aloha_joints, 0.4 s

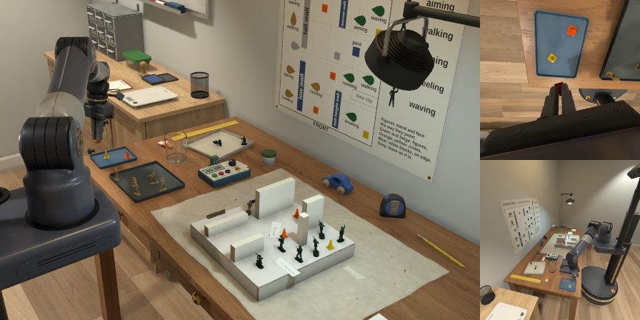R joints -59 80 30 5 78 37, 373 551 102, -14 -7 -99, 34 -94 1, 9. Torso joints 566. Base. Camera -243 -1059 861, 54 71 -45, 80 -60 2
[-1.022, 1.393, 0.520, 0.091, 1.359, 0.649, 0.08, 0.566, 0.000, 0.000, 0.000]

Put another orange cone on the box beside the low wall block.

[-0.941, 1.150, 0.996, 0.084, 1.104, 0.785, 0.06, 0.566, 0.000, 0.000, 0.000]
